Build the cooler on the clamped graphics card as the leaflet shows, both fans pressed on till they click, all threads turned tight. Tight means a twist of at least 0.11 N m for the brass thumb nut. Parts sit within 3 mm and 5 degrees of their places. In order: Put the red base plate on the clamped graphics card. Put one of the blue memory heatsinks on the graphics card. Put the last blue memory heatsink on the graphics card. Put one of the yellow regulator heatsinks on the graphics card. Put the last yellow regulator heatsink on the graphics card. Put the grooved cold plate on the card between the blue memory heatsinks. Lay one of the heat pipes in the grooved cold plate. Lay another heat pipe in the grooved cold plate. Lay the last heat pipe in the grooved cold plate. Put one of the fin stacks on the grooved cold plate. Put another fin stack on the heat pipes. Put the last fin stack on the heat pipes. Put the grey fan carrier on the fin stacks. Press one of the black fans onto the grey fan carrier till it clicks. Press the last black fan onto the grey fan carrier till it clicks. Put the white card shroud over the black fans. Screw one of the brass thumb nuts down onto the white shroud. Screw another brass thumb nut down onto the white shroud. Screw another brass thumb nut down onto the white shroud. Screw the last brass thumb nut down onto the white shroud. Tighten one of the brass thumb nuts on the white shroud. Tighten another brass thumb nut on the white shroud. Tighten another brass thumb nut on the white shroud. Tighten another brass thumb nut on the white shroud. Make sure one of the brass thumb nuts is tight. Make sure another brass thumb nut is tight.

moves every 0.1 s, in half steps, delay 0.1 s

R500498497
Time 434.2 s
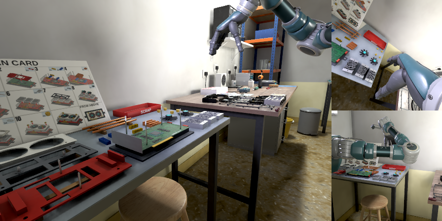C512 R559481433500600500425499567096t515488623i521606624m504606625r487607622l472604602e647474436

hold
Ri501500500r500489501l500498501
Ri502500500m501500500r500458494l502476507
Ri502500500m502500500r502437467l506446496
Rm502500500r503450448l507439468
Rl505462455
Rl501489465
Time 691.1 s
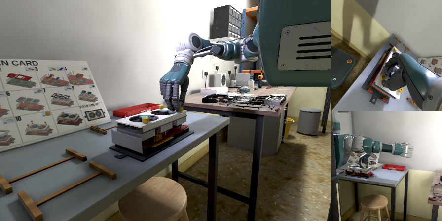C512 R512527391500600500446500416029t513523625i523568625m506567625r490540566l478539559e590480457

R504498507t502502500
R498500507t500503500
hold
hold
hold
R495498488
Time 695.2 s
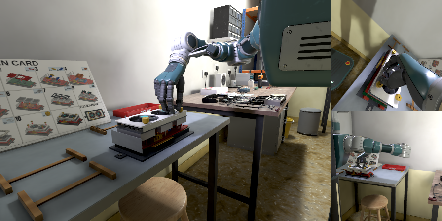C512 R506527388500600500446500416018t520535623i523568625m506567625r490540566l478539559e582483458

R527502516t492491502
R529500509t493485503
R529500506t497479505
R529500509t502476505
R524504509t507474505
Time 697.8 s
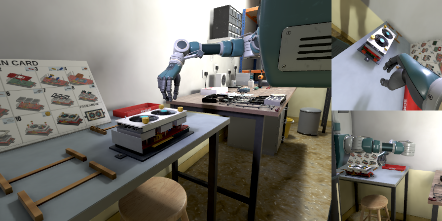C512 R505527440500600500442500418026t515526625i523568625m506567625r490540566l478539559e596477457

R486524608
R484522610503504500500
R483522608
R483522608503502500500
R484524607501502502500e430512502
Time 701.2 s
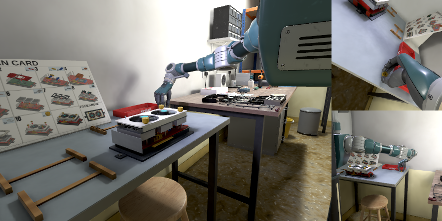C512 R498547490499600500438500421011t515533625i524560626m506559626r490540566l478539559e568487456

Rt500508497i500498499m500498498r500500499l500500499
Rt501512496i499496498m500496497r500500497l501500497
Rt501508497i499497498m500496498
R500490494i499496499r500500497
R501476492500498500500r500500497l500500498
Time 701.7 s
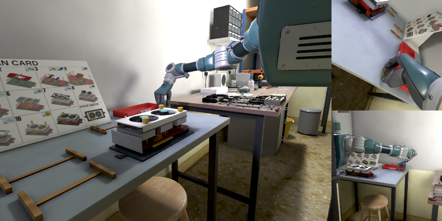C512 R498547490500600500438500421010t516535624i524560625m507560625r490540562l479539556e568487456

R496464474500494500500l500500498
R489460445500490500500r500500497l500500498
R483462419500486500500l500501498e532486504
R480468401500484500500e528484505
R477474392500482500500r499501498l500501498
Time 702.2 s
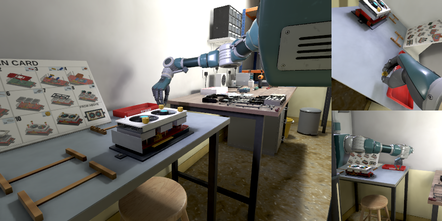C512 R495539476500600500446500416010t516535624i524560626m507560625r491540559l479540553e574484457

R475478389500482500500
R476478391500482500500
R476478391498482501500r500501499l500501499
R476478391498482501500
R475478389500482500500
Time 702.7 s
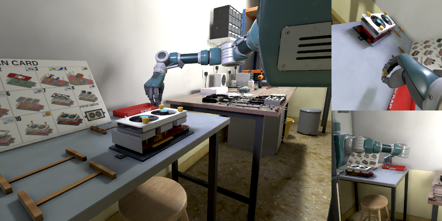C512 R489534449499600500460500408010t516535624i524560626m507560625r490541557l478542551e575484457

R475478389500482500500r500502499e469500498
R475478389499482498500e463496498
R476480391497482500500
R478480389500482500500
R476478391500482500500
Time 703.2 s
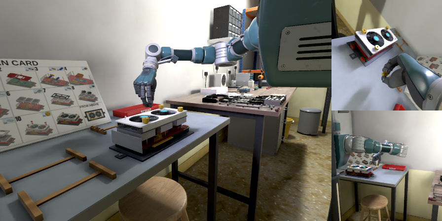C512 R483529422500600500475500403010t516535624i524560626m507560625r490543556l478542551e565484457

R475478389500482500500
R475480389498482501500e435504483
R476480391498482501500e432498480
R476478391498482501500e428498475
R475480389500482500500e423502469
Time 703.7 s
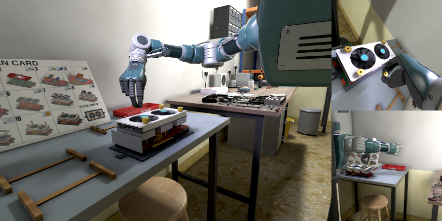C512 R476524395500600500490500400010t516535624i524560626m507560625r490543556l478542551e549484452

R477484395500482500500e426502467
R481490405500484500500e433502466
R485496428498488501500e447502470
R489506451498492501500
R496508474500496500500
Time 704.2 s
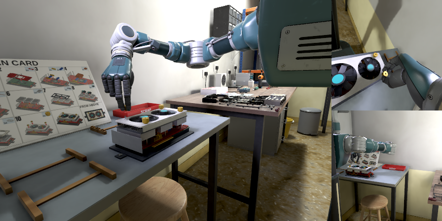C512 R472522375500600500502500400010t516535624i524560626m507560625r490543556l478542551e533485444

R499506487500498500500
hold
hold
hold
Rt501506498i499495498
R502500499
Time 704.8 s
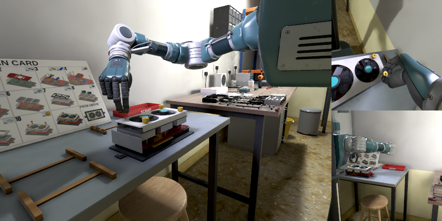C512 R471523373500600500503500400010t516535624i524560625m507559625r490543556l478542551e532485444

hold
R502500499
R502500499
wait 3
R502502499
R501506502
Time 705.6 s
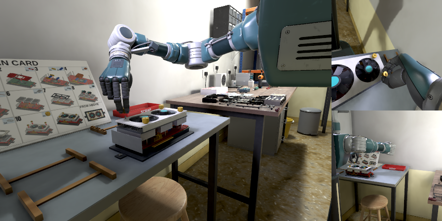C512 R472523374500600500503500400010t515534624i524559625m506559625r490543556l478542551e533485444

R501508502501500502500
R500510500
R500510497
R500510497
R500510497
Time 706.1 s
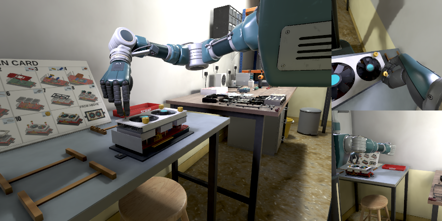C512 R471525374499600500503500400010t516534624i524559625m506559625r490543556l478542551e533487444

R500500497t501509498
hold
R500498497
hold
hold
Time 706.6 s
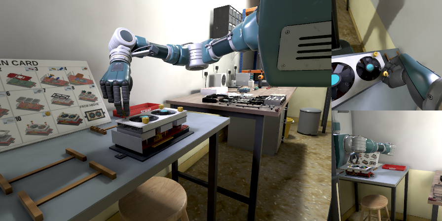C512 R471525374499600500503500400010t516534624i524559625m506559625r490543556l478542551e533487444

hold
Rt501507498i499497499
R503498497
R502496496
hold
R499496493
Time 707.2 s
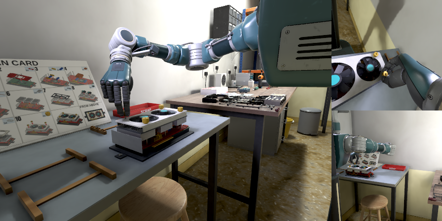C512 R472525374499600500503500400010t516534624i523560625m506559625r490543556l478542551e533486444

R500500494
R499504496
R500510497
R502512499
R503512497
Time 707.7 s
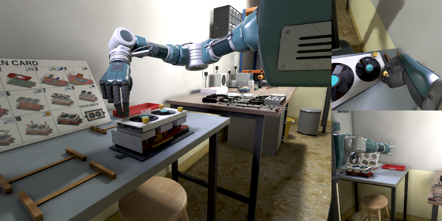C512 R471526374499600500503500400010t516534624i523560625m506559625r490543556l478542551e533487444

R500510497
hold
R500498497t500509498i499495499
hold
hold
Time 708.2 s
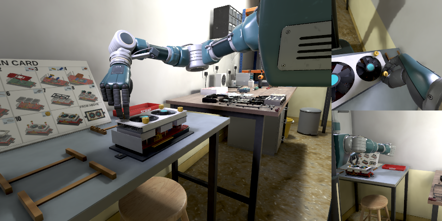C512 R471527374499600500503500400010t516534624i523560625m506559625r490543556l478542551e533488443

Rm499496498
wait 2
R502504496500514500500t501510497
R502506496500530500500i499495498
R503506497500556500500
R503506497500578500500t501511497
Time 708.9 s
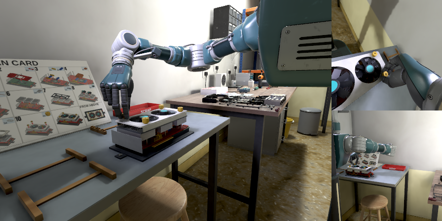C512 R471527374499600500484500401009t515534625i523559625m505558624r490543556l478542551e537488446

R503504497499592498500
R502504496499592498500
R502504496499564498500
R500504494498530501500
R500504497500508500500
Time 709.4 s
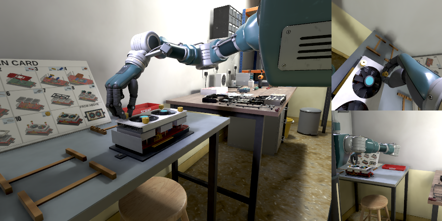C512 R472527373500600499432499427009t514534625i523559625m505558624r490543556l478542551e544486450

hold
hold
R499500493t501506498i500498499m500498499
R495496491t500501500i500499500m500499500
R491496487t500499500i500501500m500501500
R487496482i500503500m500503500
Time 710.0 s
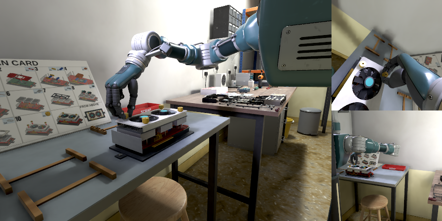C512 R471527373500600499431500427012t514531625i523558625m505557624r490543556l478542551e543486449

R493498477t500501499i500504500m500504500
R500500473t501504499i500504500m500504500
R499500466t502503498i500506501m500506501r500499502l500499501
R491500463t504506498r500498506l501498505
R475500474t504509497r500499505l500499503
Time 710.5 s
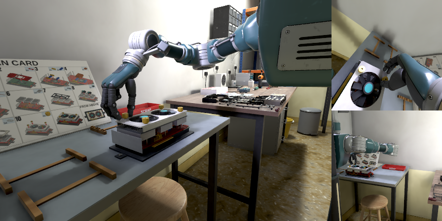C512 R470527368500600500431500427031t514519626i523565625m505564625r490542557l478541552e538487447

R465500496500500500500t501510497m501502500r500499503l501498504
R472500519r500500502l501498503
R489498530t498501500r500500502
R508498527t498498501r500500502l500500502
R521500518t498495502r500500502
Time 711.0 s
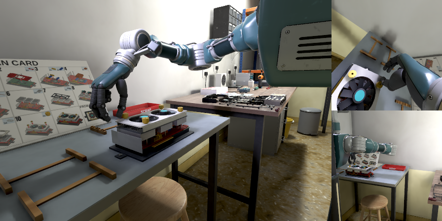C512 R465526370500600499431500427020t516532622i523567625m506567625r490541563l479538558e538486447

R527502506t499492503r500500502
R529502496t501489503r500500502l500501501
R528502483t504488503
R523502472t508489502r500499501
R508500464t510495501
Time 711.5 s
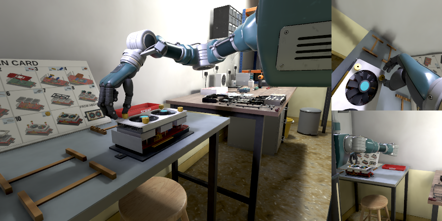C512 R470527371500600499431500427030t509522625i523567625m506567625r490541566l478539559e541487448

R491500463t507501500
R475500477t503503500
R466500498t499505500
R473500521t497505499
R486500533t493505499
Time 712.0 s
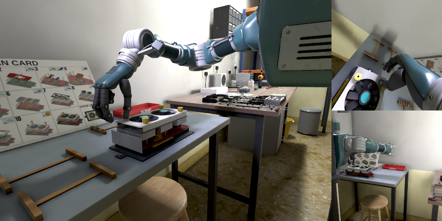C512 R466527366501600499431500427028t522524625i523567625m506567625r490540566l478539559e536487445

R505502533t491501499
R521502524t492496501
R529502509t495493501
R530500495t499490502
R525500483t502490502
